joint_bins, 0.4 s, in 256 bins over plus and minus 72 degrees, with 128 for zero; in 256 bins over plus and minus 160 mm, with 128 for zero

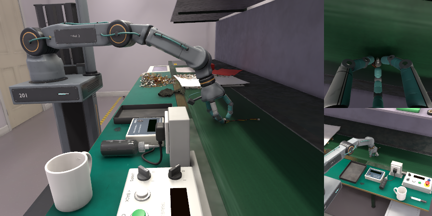R joints -77 82 34 -13 48 -92, 241 766 16, 9 37 -93, -92 39 6, 23, tips 0 -19 146, 15 8 145, -20 12 146. Torso joints 536. Camera 1026 546 321, -95 -2 -31, -1 100 -4

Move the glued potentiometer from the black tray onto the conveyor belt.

128 118 145 130 120 130 54 128 128 128 130 130 129 130 127 128 128
